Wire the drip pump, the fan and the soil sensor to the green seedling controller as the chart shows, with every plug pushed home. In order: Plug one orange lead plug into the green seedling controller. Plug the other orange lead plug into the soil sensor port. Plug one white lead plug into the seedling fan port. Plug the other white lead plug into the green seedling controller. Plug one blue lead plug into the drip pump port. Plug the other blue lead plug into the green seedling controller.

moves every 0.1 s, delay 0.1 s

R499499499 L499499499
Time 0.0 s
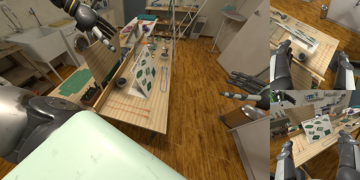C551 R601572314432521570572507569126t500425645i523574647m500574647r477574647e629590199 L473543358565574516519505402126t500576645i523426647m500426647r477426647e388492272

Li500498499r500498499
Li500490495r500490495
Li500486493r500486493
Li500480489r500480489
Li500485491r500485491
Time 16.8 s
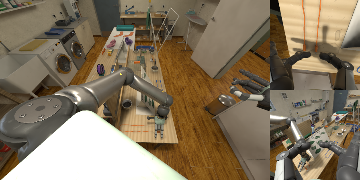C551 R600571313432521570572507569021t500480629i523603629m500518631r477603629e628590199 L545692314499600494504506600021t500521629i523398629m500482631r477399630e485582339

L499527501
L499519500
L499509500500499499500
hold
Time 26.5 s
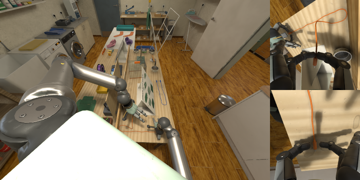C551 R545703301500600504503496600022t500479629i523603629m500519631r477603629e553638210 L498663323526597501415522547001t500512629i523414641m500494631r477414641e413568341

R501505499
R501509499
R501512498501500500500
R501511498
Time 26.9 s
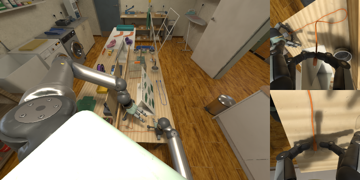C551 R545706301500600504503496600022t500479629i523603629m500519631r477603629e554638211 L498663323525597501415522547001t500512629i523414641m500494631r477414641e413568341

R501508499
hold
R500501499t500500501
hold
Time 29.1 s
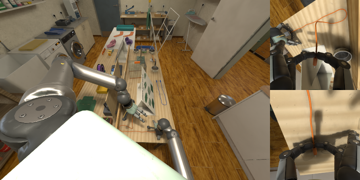C551 R545707301500600505503495600002t500487628i523590639m500506630r477590639e555638210 L498663323525597501415522547001t500512629i523414641m500494631r477414641e413568341

Ri500497502m500496498r500497502
Rt500503499i500499501r500499501
hold
hold
R500494499t500504498i500499501m500493496r500499501 L502497499
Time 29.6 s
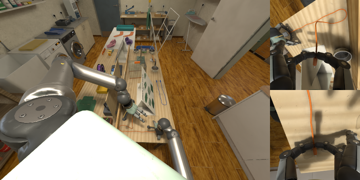C551 R545705301500600505503495600002t500487629i523587640m500506631r477587640e554638210 L498663323525597501415522547001t500512629i523414641m500494631r477414641e413568341

R500488499500499499500i500495502r500495502 L504495499501499500500
R502481498501498499500t500505498i500495503r500495503 L508492499502499500500
R506474498501497498500i500495503m500493496r500495503 L510489500503499499500
R512467497501494496500i500495502r500495502 L514486501503498499500
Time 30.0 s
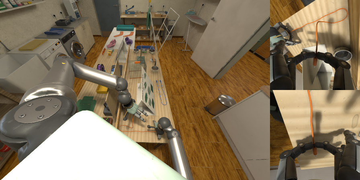C551 R546701301501600506502494600002t500487629i523583642m500506630r477583642e553638209 L500661323526597502414522547001t500512629i523414641m500494631r477414641e415568342

R518464497502490494500i500497501r500497501 L516483501504498500500
R525463496503487492500i500497501m500492495r500497501 L520480502505498500500
R531465495503484489500t500506497m500490494e504500498 L522479502505498499500
R534465495503482488500t500507496m500489493e507500497 L521479502504498499500i500501501m500507496r500502501
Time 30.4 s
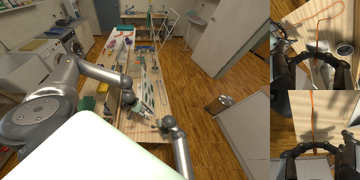C551 R554686300508599510488491599001t500487629i523579644m500506631r477579644e552638207 L507654324527596509413520546001t500512629i523414641m500494631r477414641e423566346

R536466495504481488500m500488492e509500495 L518481502504498499500t500496498i500504502r500504502
R535467494504481488500t500509495m500486491 L514485501504498500500i500506503m500508496r500505503
R535466494504481488500 L511488500503499500500i500506503r500505503e519490506
R535466494504482488500m500486491 L508491499502499500500e514490505
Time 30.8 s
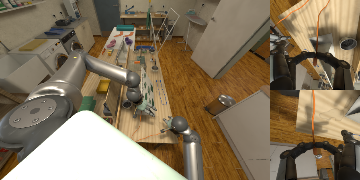C551 R569671299522596520458490590000t500488629i523578645m500506630r477578645e554638204 L515646326528595515412518544000t500512629i523417642m500494631r477417643e433563349

R535466495504482487500t500507496m500488493 L505493499e509490504
R535467495504482487500t500505497i500503499m500492495r500503499 Lm500506496r500501500
R534468494503482488500t500503498i500507496m500494497r500507496 Li500497499r500498498
R530471495503484490500i500510495r500510495
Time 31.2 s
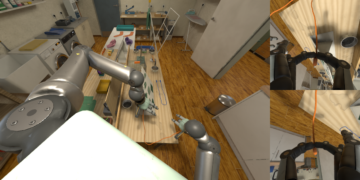C551 R584656297531589533434495575000t500488629i523579644m500506630r477579645e555638201 L517643326527595517412518543000t500512629i523421644m500495631r477420645e437559351

R524476496503487491500i500510495r500510495 L500499499t500495498i500498499m500507496r500498499
R518482497502491493500i500507496r500507496 Li500502501m500508495r500501501
R512488497501494496500i500504497r500504497 Lt500496498m500507496
R506494498501497498500 Li500499499m500506496r500499500
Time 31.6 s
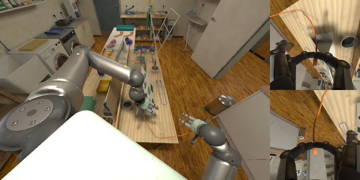C551 R596645296534583543420502560001t500487629i523590639m500506631r477590639e550638203 L517643326527595517412518544000t500512629i523419643m500494631r477419643e437559351

Ri500502498r500502498 Li500497498r500496498
Li500495498
Li500496498r500496498
hold
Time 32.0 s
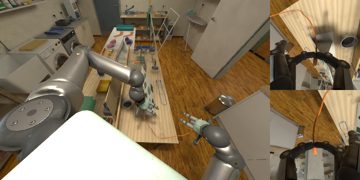C551 R597644296535582545418503557001t500487629i523592637m500506631r477592637e549638203 L517643326527595517412518544000t500512629i523416642m500494631r477417643e437559351

hold
hold
hold
B498500500
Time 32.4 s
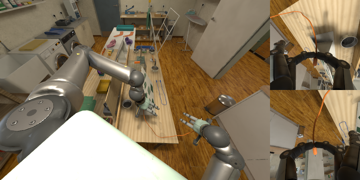C551 R597644296535582545418503558001t500487629i523593636m500506631r477593636e549638203 L517643326527595517412518544000t500512629i523415641m500494631r477414641e437559351

B490501500
B479503499
B467504498
L496497495501500499500 B457505498
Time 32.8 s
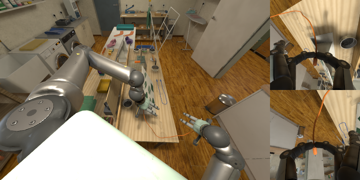C552 R596645295534583545418503557001t500487629i523593636m500506631r477593636e547638201 L516644325527595516412518543000t500512629i523414641m500494631r477414641e435559349

B449507498
B442508497
B438508497
L501500500 B435508497
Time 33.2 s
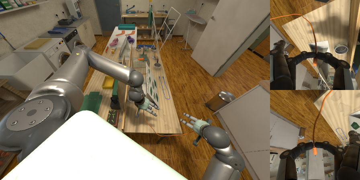C551 R597644295535582545418503558001t500487629i523593636m500506631r477593636e548638203 L517643326528594517412518544000t500512629i523414641m500494631r477414641e437559351

B436508497
B438508497
B443507498
B450506498
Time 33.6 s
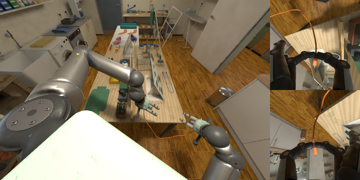C551 R597644296535582545418503558001t500487629i523593636m500506631r477593636e549638204 L517643326528594517412518544000t500512629i523414641m500494631r477414641e437559351

B458505498
B467504498
B478503499
B490502500
